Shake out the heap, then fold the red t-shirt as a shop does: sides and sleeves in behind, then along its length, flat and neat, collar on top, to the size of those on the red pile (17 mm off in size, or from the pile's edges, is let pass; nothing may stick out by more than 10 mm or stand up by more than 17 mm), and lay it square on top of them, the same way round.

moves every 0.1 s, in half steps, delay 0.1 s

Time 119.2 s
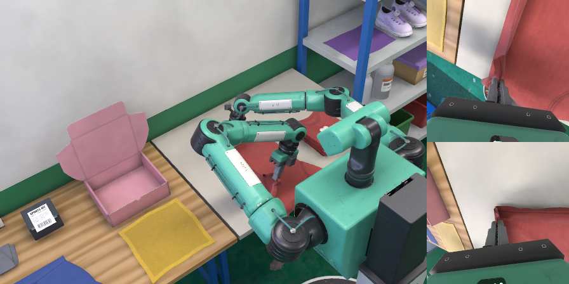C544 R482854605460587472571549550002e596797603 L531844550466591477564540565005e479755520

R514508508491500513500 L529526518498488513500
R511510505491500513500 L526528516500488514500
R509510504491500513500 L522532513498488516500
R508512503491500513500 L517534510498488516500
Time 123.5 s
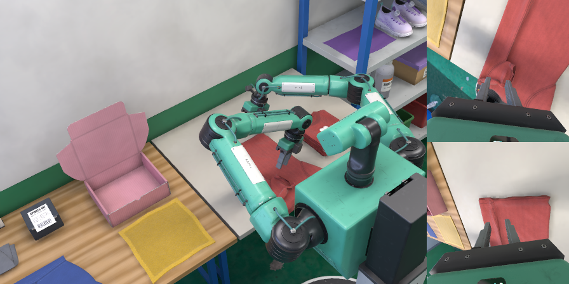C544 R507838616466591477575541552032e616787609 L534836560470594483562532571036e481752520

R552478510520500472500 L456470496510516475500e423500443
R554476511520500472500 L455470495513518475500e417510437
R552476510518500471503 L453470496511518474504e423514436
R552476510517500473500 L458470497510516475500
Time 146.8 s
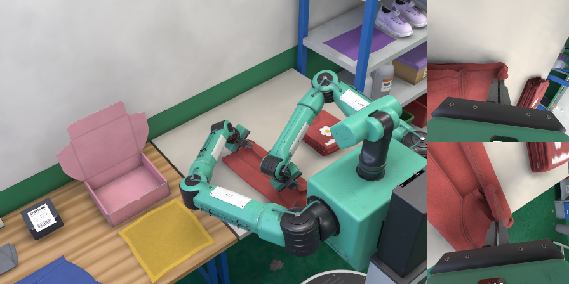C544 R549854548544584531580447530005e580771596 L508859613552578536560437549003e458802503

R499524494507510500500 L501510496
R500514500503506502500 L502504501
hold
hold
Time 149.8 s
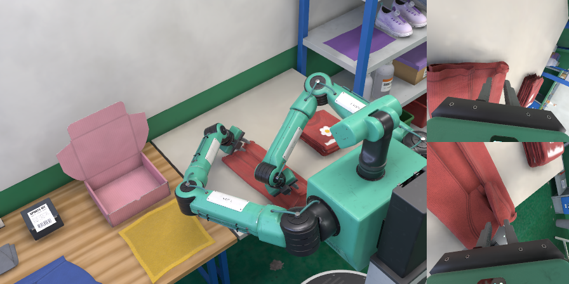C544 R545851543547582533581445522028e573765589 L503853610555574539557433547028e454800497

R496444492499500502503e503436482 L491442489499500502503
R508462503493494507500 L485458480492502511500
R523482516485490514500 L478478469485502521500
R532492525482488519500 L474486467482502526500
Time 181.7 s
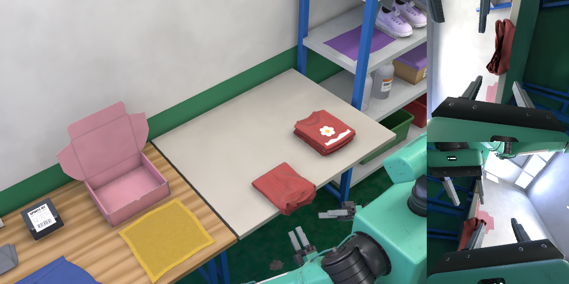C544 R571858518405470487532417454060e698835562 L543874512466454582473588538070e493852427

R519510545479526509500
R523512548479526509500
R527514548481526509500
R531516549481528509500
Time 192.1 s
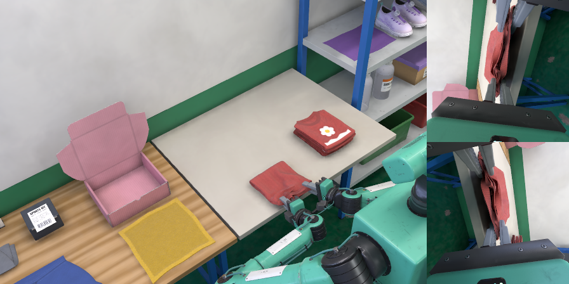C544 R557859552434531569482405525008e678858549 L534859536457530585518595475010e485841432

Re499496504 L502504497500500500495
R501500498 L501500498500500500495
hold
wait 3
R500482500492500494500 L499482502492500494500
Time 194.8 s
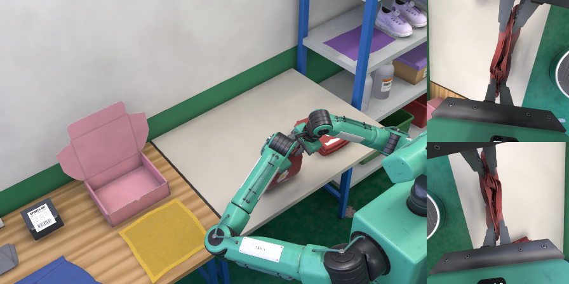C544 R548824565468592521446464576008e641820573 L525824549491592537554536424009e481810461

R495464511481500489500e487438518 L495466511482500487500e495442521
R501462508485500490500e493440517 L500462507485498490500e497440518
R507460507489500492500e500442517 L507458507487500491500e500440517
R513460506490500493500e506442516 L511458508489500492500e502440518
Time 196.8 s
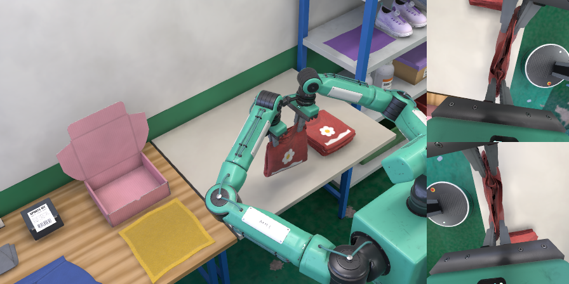C544 R552801571485599497443494582008e643787580 L528801555508599512558505418009e484778470

hold
hold
hold
hold
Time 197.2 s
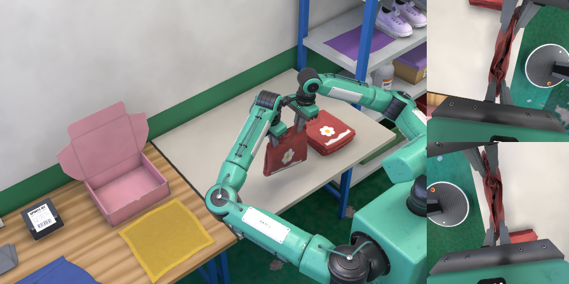C544 R552801571485599497443494582008e643787580 L528801555508599512558505418009e484778470

hold
hold
hold
hold
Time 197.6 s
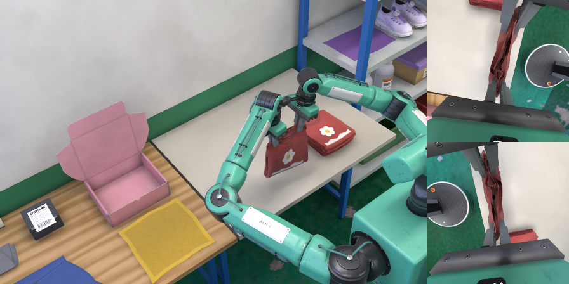C544 R552801571485599497443494582008e643787580 L528801555508599512558505418009e484778470

hold
R522496513e527482507 L522498513
R545496530 L545496530
R558494539 L559496537
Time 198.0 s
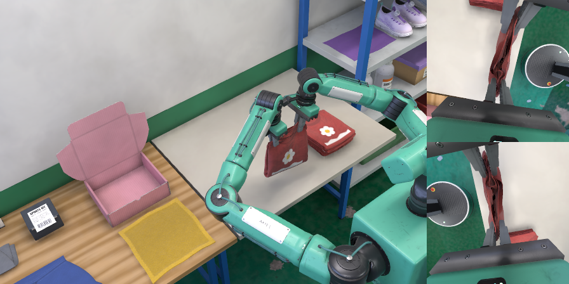C544 R554801573486599497443494582008e648785582 L531801557509599512558505418009e487778474

R557496538 L558496536
R552496534498500499500 L552496534
R551496531 L550494533
R553496533 L552494534
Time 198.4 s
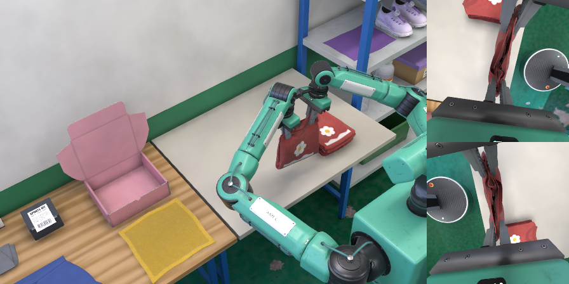C544 R565800581485599496443495582008e656786583 L542801565508599512558505418009e493777482

R553496535 L555496534
R553496535e574436499 L555496534e548488539
R548496532 L548496532e546486535
R533492519 L530494516
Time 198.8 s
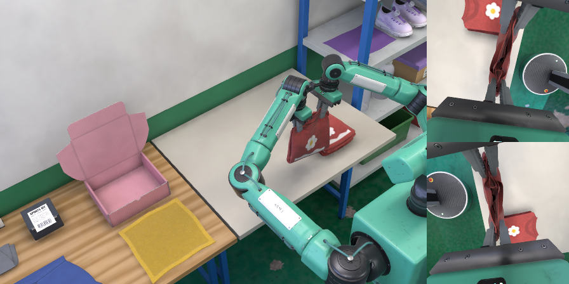C544 R576801589486599496442495582008e669781583 L553800573508599512558505418009e503775490

R508498503
hold
hold
hold
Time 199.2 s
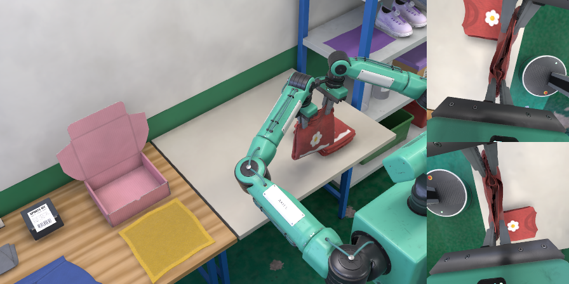C544 R580800592486599496443495582008e674778583 L557800575508599512558505419009e506774492

hold
L502498497
R501496496 L501498496
hold
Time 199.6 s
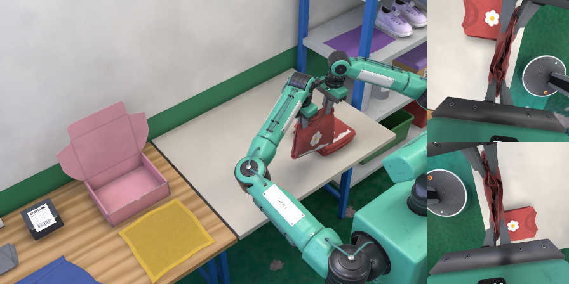C544 R580800592486599496443495582008e674778583 L557800575508599512558505418009e507774492

hold
hold
R500498497
hold
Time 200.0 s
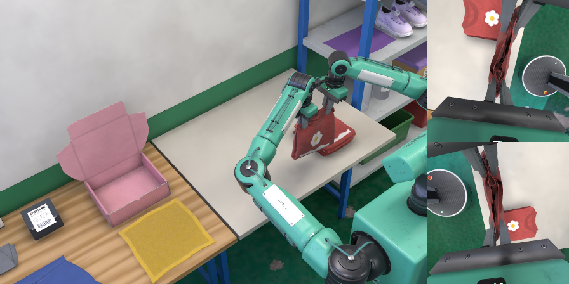C544 R581800591486599496443495582008e674778583 L557800575508599512558505418009e507774492

hold
R500500497
Re500498500 Le500498500
Re502492501 Le498494499
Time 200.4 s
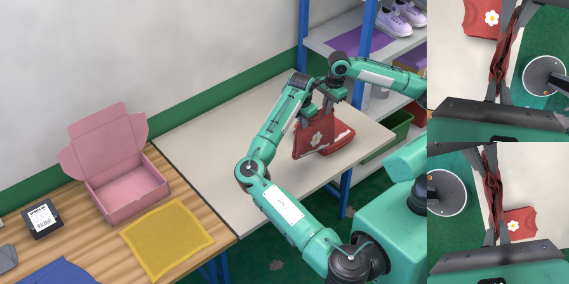C544 R581800591486599496443495582008e674778583 L557800575508599512558505418009e507774492

Re502488501 Le499490502
Re503488502 Le497492498
Re503484500 L500502497e497488500
Re503482500 Le496486499
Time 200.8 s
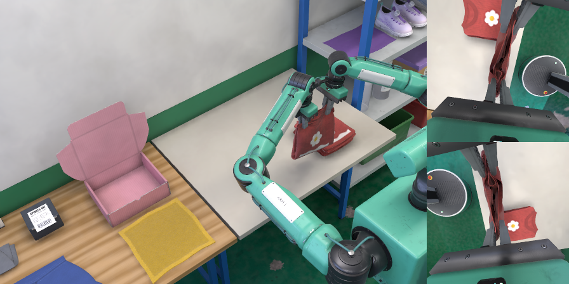C544 R581800591486599496443495582008e675775583 L557800575508599513558505418009e506771492

Re504480501 Le497486500
Re506480499 Le498484499
Re503480500 Le498484499
Re501480498 L500496497e500484500
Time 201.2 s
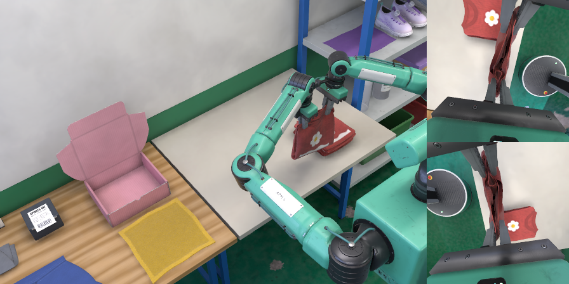C544 R581800591486599496443495582008e677770583 L557800575508599512558505418009e504767491

Re501480498 Le500486500
Re501482498 Le500486500
R500496497
Re497490500 L498496496e502492501
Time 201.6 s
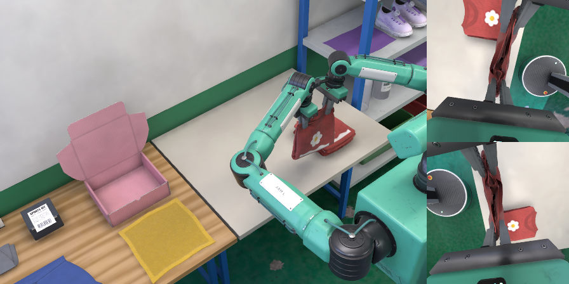C544 R581800591486599496443495582008e678766582 L558800575508599512558505418009e504764491

Re497490500 Le502492501
L500494497
hold
hold
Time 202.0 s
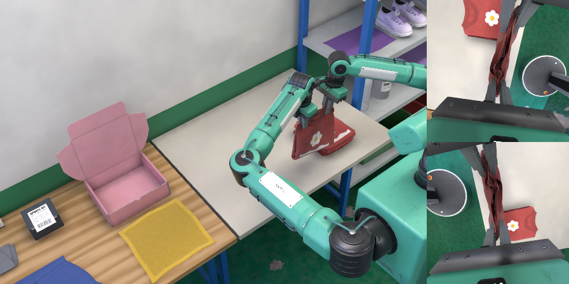C544 R581800591486599496443495582008e679764582 L557800575508599513558505418009e504763491

hold
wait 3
R499498494 L499498494
R497498493
R499496492 L499498492 B502499500
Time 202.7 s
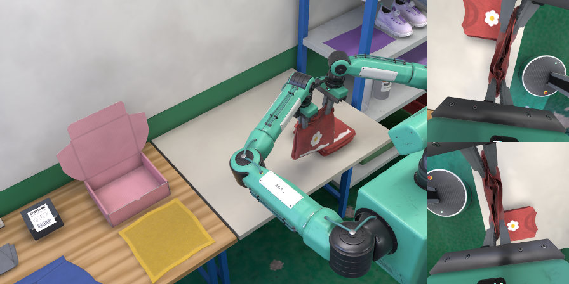C544 R581800591486599496443495582008e679764582 L557800575508599513558505418009e503763491

R499496492 L498498489 B503498499
R499498492 L497498490 B503497499
R498500489 L498498489 B503497499
R499496484 L499496484 B504497500
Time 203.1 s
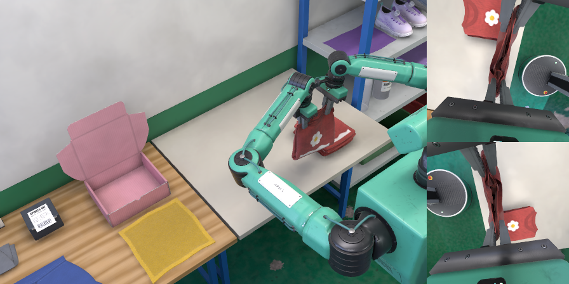C544 R581800591486599496443495582008e679765583 L557800575508599512558505418009e503763491

R495496482 L498496482 B505496499
R494496481500498500500 L495498482 B505495499
R495498482 L495500482 B506495499
R497498480 L498498479498498499500 B506495499
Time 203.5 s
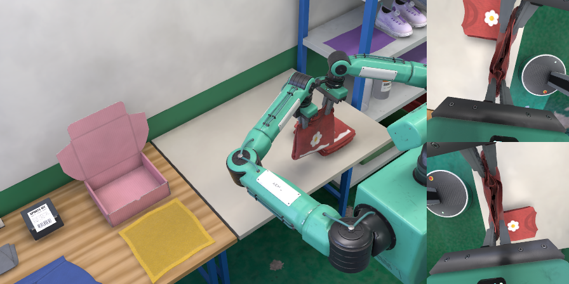C544 R580800591486599496443495582008e679765586 L557800575508599513557506418009e501763492

R496498478 L497496476 B507494498
R496498475 L493498475 B508494498
R496498475 L494498474 B508494499
R493498475 L494498474 B508493499
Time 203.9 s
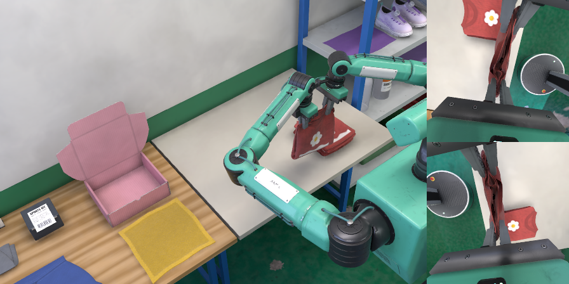C544 R581800591485599496443495582008e679765590 L557800575509599512558505418009e499764494

R492496473500498500500 L495498472 B509492498
R494496469 L496498471 B510492498
R493498471 L494498469 B510492498
R493498468 L491498467500498500500 B510491498
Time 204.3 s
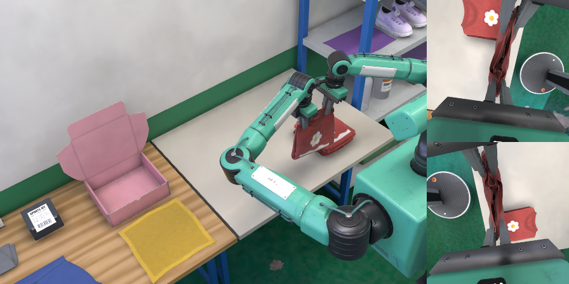C544 R580800591485599496442495582008e679765596 L557800575509599512557505418009e495765497

R494498467 L492498466 B511491497
R494498467500498500500 L495498465 B511491497
R492498466 L495498465 B512491498
R492498466 L493498464498498499500 B512490498
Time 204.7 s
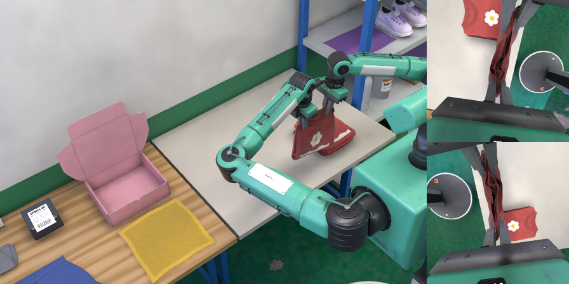C544 R581800591485599496443495582008e679766600 L557800575508599513557506418009e493766500

R492498466 L492498466 B512490498
R493498464500498500500 L493498464 B512490497
R492498461 L493498459 B513489497
R492498461 L493498460 B513489497
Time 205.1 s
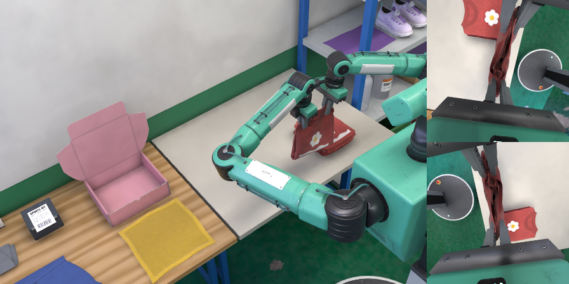C544 R580800591485599496442495582008e678766607 L557800575509599512558505418009e490767503

R491498463 L491498463e481498475 B513489498
R492498461500498500500 L492498461500498500500 B513490498
R492498461 L493498460 B513489497
R493500460 L493500460 B513489497
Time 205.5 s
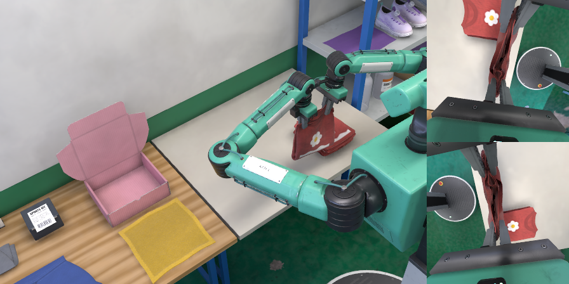C544 R580800591485599496442495581008e676766616 L557800574509599513558506418009e486767507

R494498462 L494498462 B514489497
R492498461 L493498460497498501500 B514489497
R490498460500498500500 L491500459 B514489497
R492498461 L493500460 B513489498
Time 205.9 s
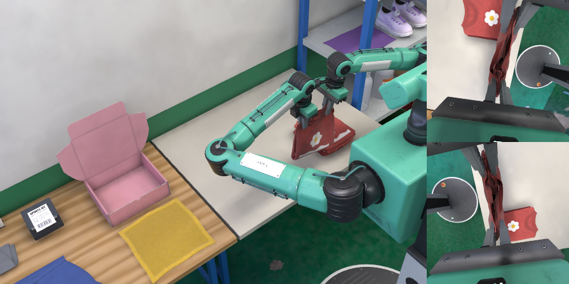C544 R580800591485599496443495582008e674766621 L557799575508599512557505418009e484767509

R491498461 L494498461 B513489498
R493498462e478494500 L494496461500498500500 B513489497
R493498462500498500500 L493498462 B513489497
R493498462 L493498462 B513489497
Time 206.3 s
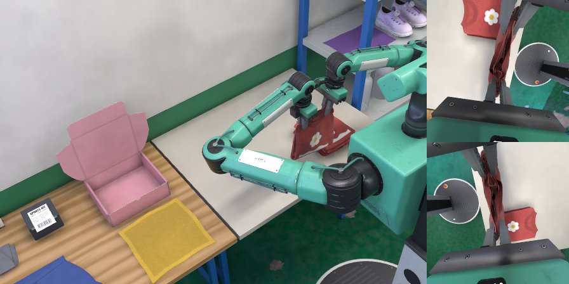C544 R580800591485599497443494582008e670765630 L557800574508599512558505419009e481768513

R493498462 L493498462 B513489498
R495498464 L495498464 B513490498
R493498465498498499500 L494498464498498499500 B512490497
R493498465 L494498464 B512490497
